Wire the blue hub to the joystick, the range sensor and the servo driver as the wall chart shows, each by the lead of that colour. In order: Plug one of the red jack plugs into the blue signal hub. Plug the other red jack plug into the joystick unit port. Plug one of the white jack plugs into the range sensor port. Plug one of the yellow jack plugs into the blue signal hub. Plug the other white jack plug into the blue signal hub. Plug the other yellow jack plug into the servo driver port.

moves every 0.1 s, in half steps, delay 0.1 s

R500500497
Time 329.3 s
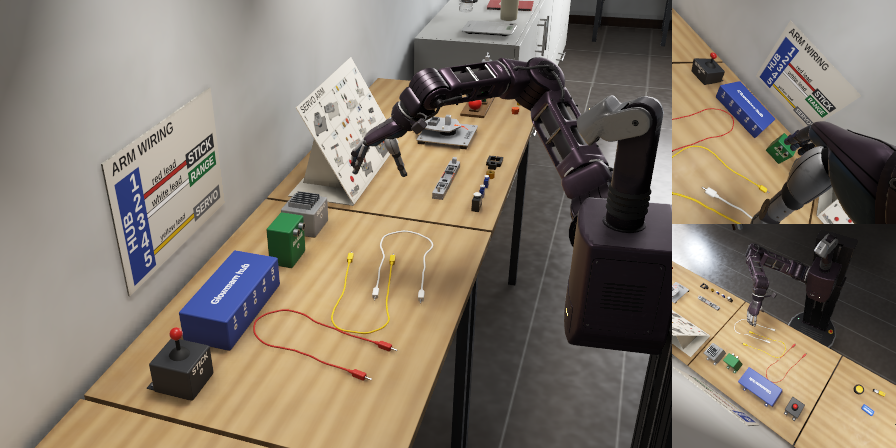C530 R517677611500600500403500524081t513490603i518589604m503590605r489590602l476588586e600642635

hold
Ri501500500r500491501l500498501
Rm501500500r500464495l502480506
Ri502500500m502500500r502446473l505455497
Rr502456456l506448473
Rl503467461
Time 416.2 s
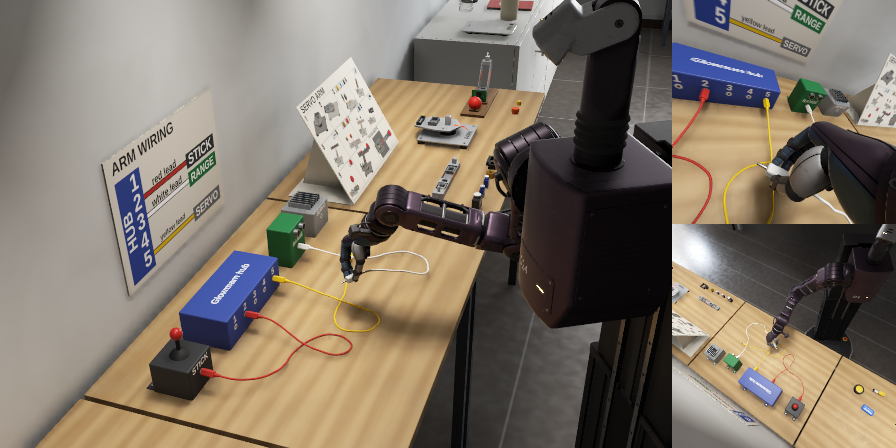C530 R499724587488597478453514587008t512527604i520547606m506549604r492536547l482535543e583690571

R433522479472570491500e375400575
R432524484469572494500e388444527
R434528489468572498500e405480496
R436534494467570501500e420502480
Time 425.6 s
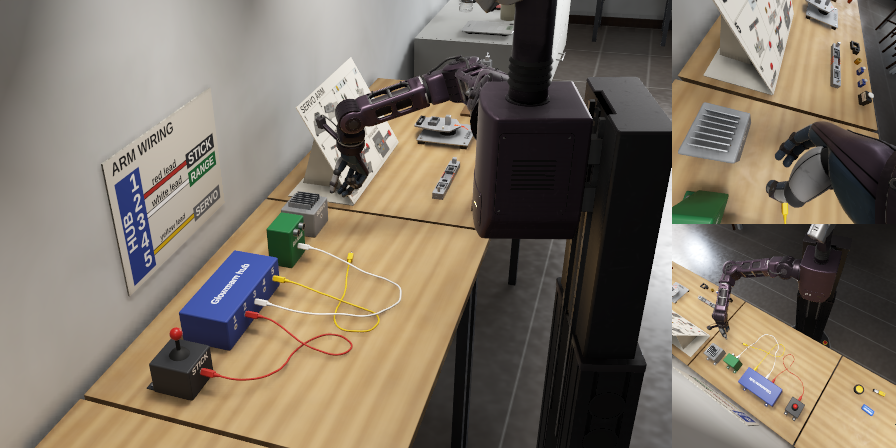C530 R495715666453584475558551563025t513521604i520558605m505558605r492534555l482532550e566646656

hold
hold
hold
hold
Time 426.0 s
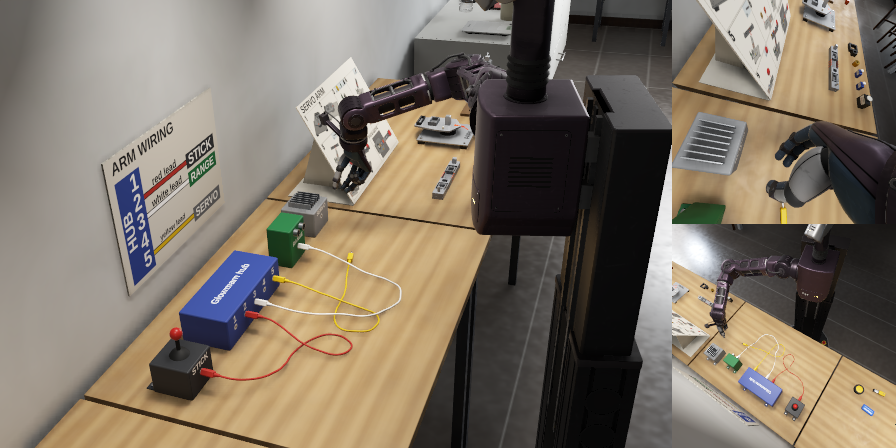C530 R496714669453585475559551563025t513521604i520558605m505558605r492534555l482532550e567646660

hold
R499500499
R492502497503494503500
R480506497507484507500
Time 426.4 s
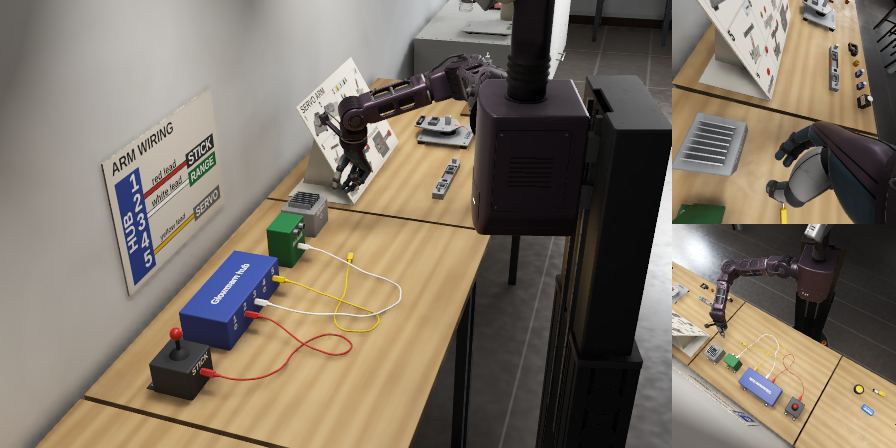C530 R496715669453585475559551563025t513521604i520558605m505558605r492534555l482532550e567646660

R468514498512474513500e492512497
R452520496517462517500e487516495
R435522490522448523500e483520494
R423520480530434526500e476522492
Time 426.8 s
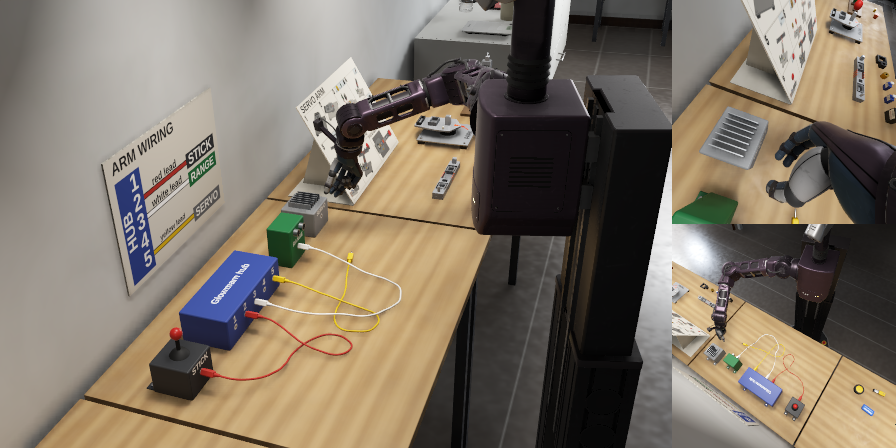C530 R490717669450583473544550574025t513521604i520558605m505558605r492534555l482532550e566648659

R409518462537418531500e472522491
R400514441544402532500e465524489
R397512415550388535500e459526486
R401508387557374537500e452522485
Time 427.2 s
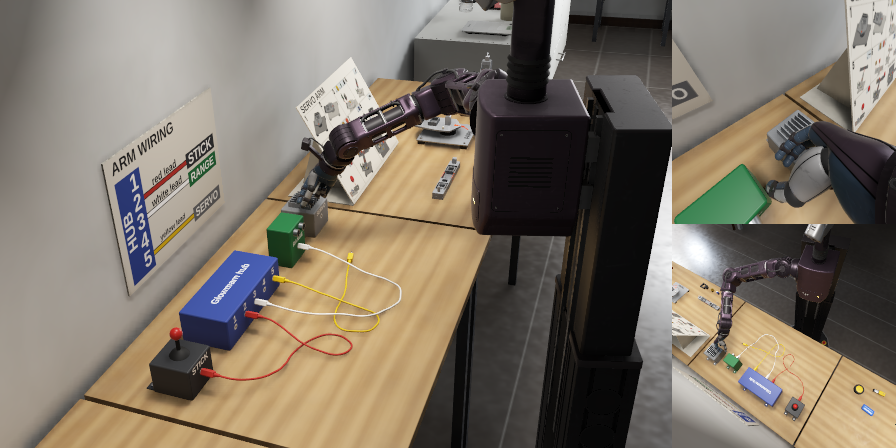C530 R471721660452580465481530593025t513521604i520558605m505558605r492534555l482532550e560653657

R411504358564362538500e447518482
R427504319568348540500e438516479
R454514295574340540500m503486498
R498524303574332540500t499500500i500499500m501497499
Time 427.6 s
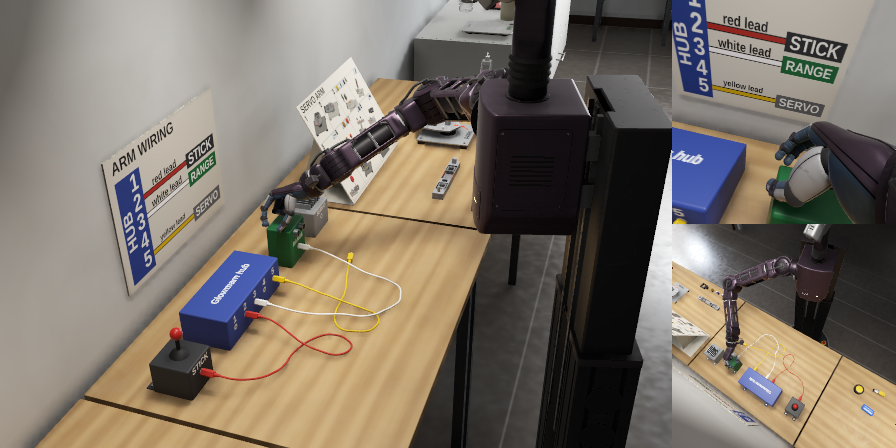C530 R456723633467587463410482540025t513522604i520558605m505560606r492534555l482532550e550657654

R540532327571328540500t499499501i499500500m500499500
R576540359570324538500
R603550396566324534500
R617552443562326527500
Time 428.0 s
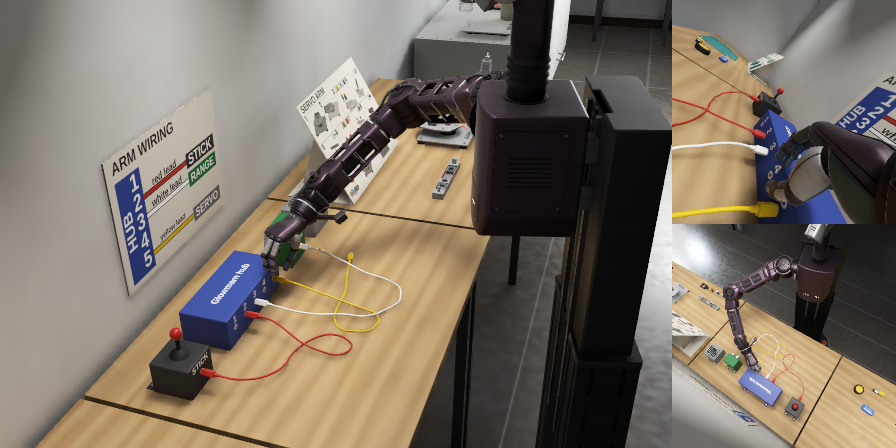C530 R464730601478595477441468426025t512520605i519558605m505558605r492534555l482532550e536656649

R622548494555332517500i501500500
R614536544549342505500e447462473
R598520583545356495500e447458473
R578502605543372487500e454456475
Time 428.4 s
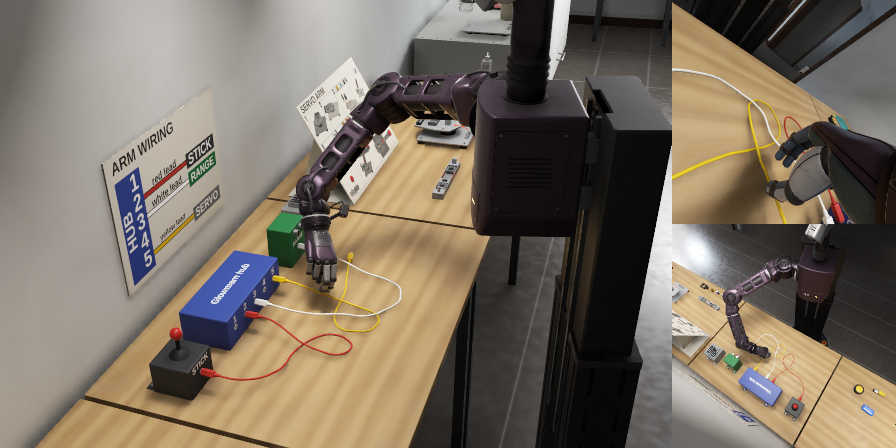C530 R485738601483598490533496406025t512520605i520558605m505558605r492534555l482532550e526650644

R559486617540388478500e460462475
R541472613536408474500e467466477
R527464601532426475500e475470482
R516464581526444478500e481476485
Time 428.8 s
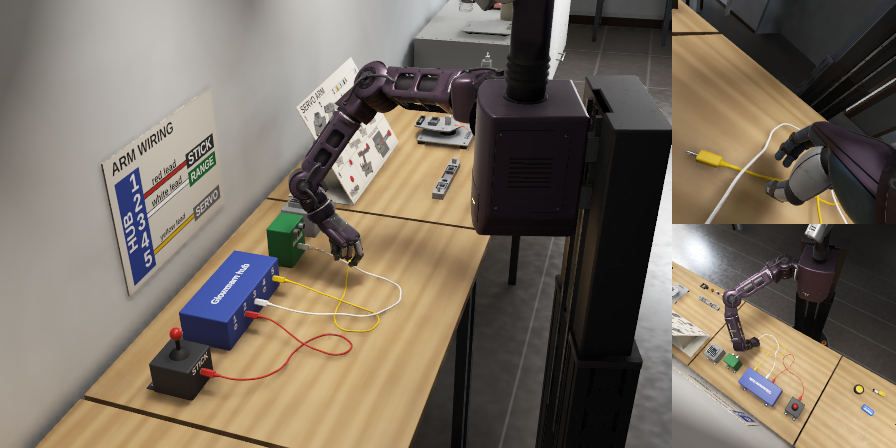C530 R498736625497600509592506462025t512520605i520558605m505558605r492534555l482532550e519642640

R510470560519462482500e488484490
R505480534512478489500e489492491
R502490514507492496500
hold
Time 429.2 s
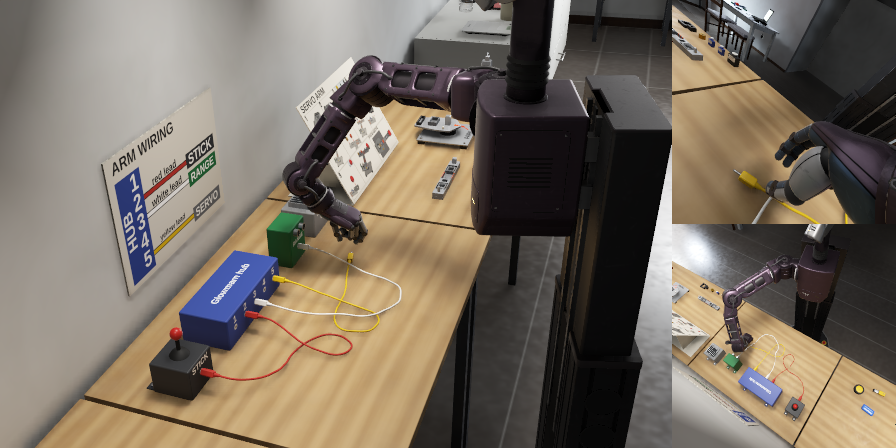C530 R500731636503598520599500485025t512520605i520558605m505558605r492534555l482532550e516639638

hold
hold
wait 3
R503524511
R505548526
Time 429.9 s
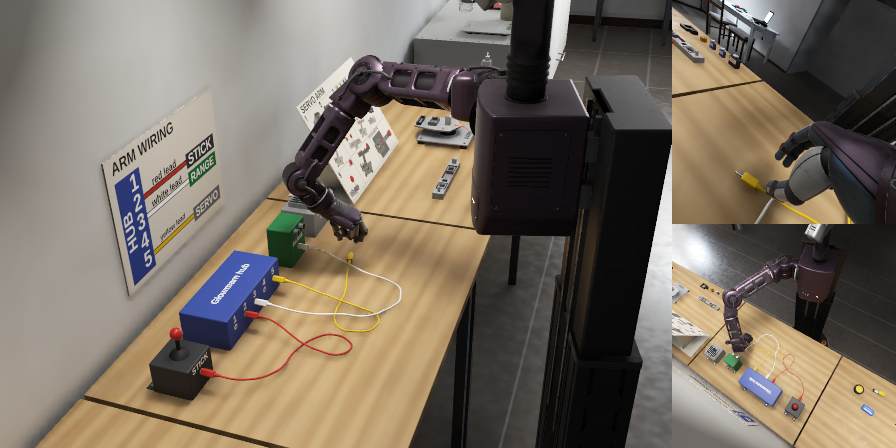C530 R500731637503598521599500485025t512520605i520558605m505558605r492534555l482532550e516638638

R505566526
R502566517
R503552506
R501534501
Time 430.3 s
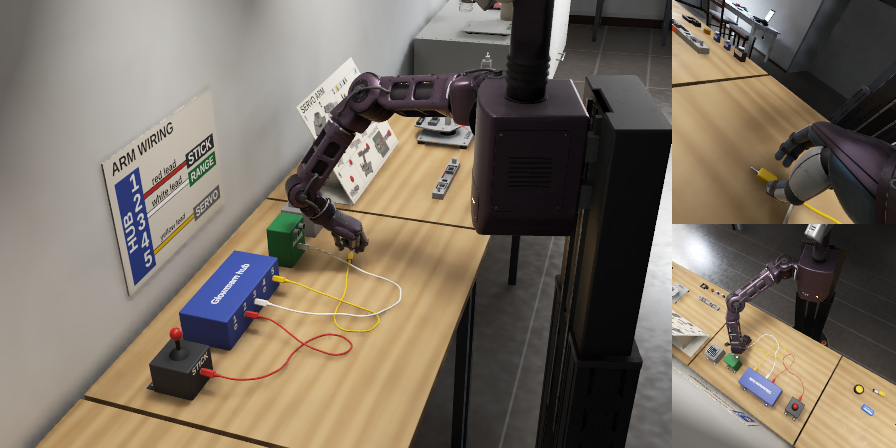C530 R500742641503598520599500485025t512520605i520558605m505558605r492534555l482532550e515648635

R501518499
R501510499
hold
R501500499500500500500
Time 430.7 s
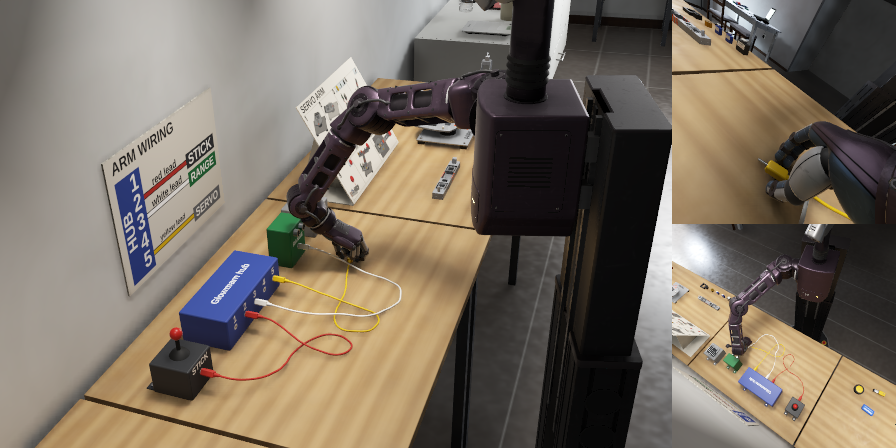C530 R500747642503598521599500485025t512520605i520558605m505558605r492534555l482532550e515653633

Rt500507499i500495500m500496500
hold
Rt500506500i500495500
Rt500504500i500495500m500496500
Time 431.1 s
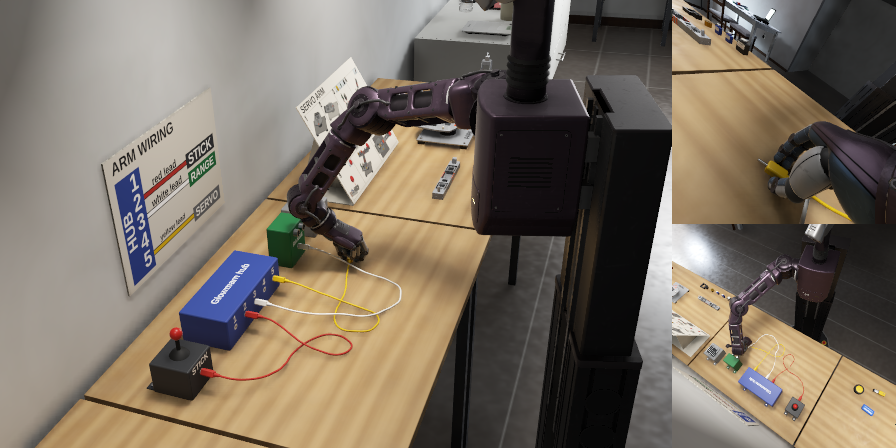C530 R500747641503598520599500485016t512526604i520554605m505555605r492534555l482532550e515653633

Rt500503500i500495500m500496500
Rt500505500i500495500
Rt501500500i499500500m500496501
Rt501503499i499497499m500499500
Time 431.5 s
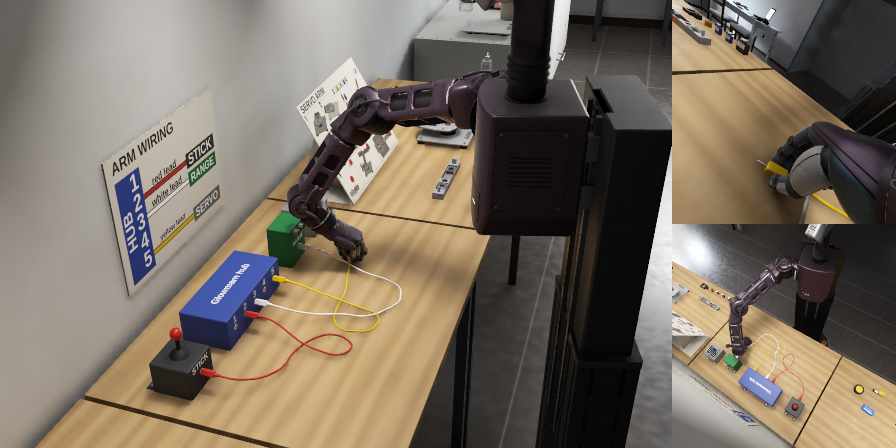C530 R500747642503598520599500485010t512528605i521550606m505552605r492534555l482532550e515653633

Rt501509497i499495498m500498499r500500499l500501499
Rt501515495i499492497m500496497r500500497l500500498
R500498497t501516494i498492497m500494497
R500488497t502515495l501500498
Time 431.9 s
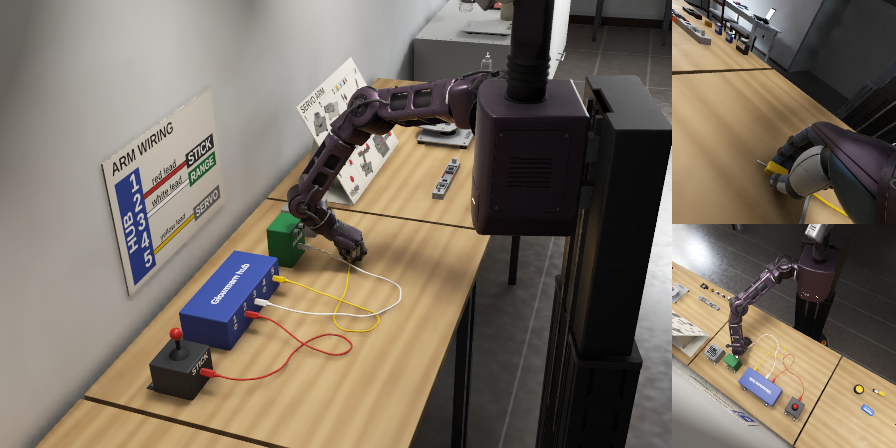C530 R500747642503598520599500485009t512529604i520549605m505551605r492534554l482533549e515653633

R501474499r500500498l501500498
R501454499i499492497r500500498
R501442499r500500498l500500498
R501456499
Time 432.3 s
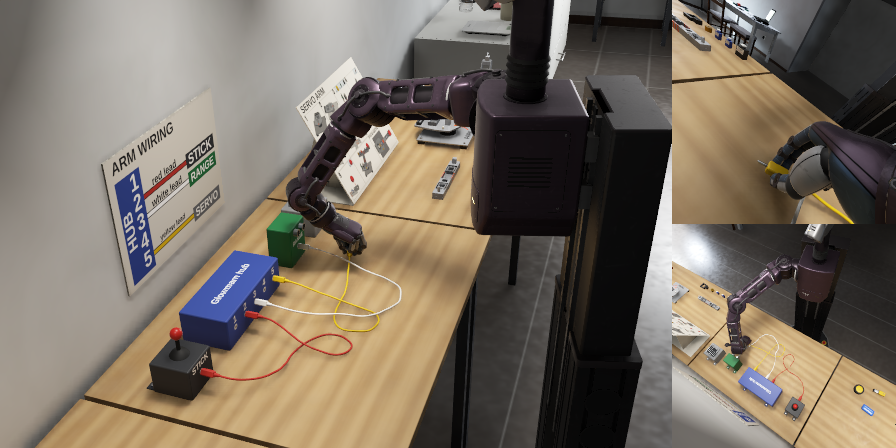C530 R500743642503598521599500485008t512529604i520549605m506551604r492534551l483533547e515649635

Rr499500498l500500498
hold
R500498497
Rr500501498l500501499
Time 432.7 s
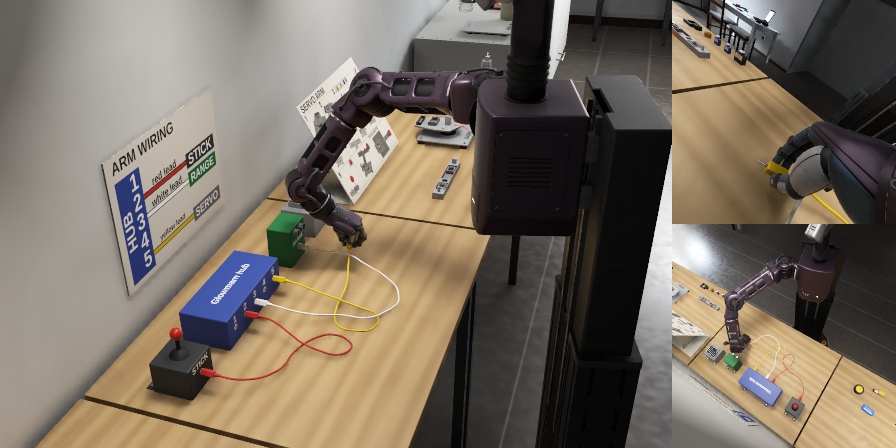C530 R500737642503598520599500485008t512529604i520549605m506551604r492534549l482533544e516644637

R504488507500492500500
R509470524501478501500
R520458544501460501500
R531458559500444503500
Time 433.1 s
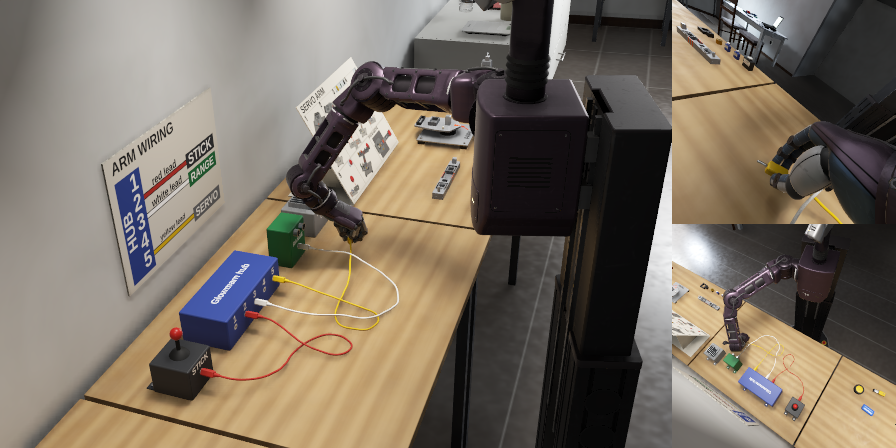C530 R501734645501598521600501495008t512529604i520549605m506551604r492534548l482534544e517642638

R537472565498436507500e568466557
R537484562495434518500e600484570
R534498556489434527500e628502574
R529504550484436529500e641512564
